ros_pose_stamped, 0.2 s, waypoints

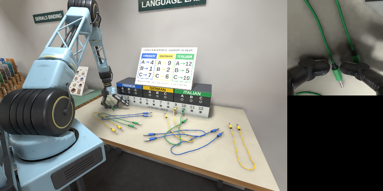R 561 436 6, 0 -17 -99, 74 -66 12, 16, tips 0 -21 158, 30 124 157, 0 18 159, -30 125 157. Base. Camera 5 -466 501, 66 66 -36, 70 -72 -2
pose: {position: {x: 0.5609, y: 0.4362, z: 0.0062}, orientation: {x: 0.910, y: 0.405, z: -0.032, w: 0.078}}
gripper: {position: 0.0158}
thumb: {thumb_x: 0.0000, thumb_y: -0.0210, thumb_z: 0.1578}
index: {index_x: 0.0303, index_y: 0.1244, index_z: 0.1570}
middle: {middle_x: 0.0000, middle_y: 0.0182, middle_z: 0.1594}
ring: {ring_x: -0.0303, ring_y: 0.1247, ring_z: 0.1570}
base: {forward: 0.0000, left: 0.0000, turn_left: 0.000}

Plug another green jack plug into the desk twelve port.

pose: {position: {x: 0.5608, y: 0.4371, z: 0.0061}, orientation: {x: 0.912, y: 0.402, z: -0.033, w: 0.079}}
gripper: {position: 0.0160}
thumb: {thumb_x: 0.0000, thumb_y: -0.0216, thumb_z: 0.1578}
index: {index_x: 0.0303, index_y: 0.1234, index_z: 0.1586}
middle: {middle_x: 0.0000, middle_y: 0.0185, middle_z: 0.1599}
ring: {ring_x: -0.0303, ring_y: 0.1248, ring_z: 0.1571}
base: {forward: 0.0004, left: 0.0000, turn_left: 0.001}
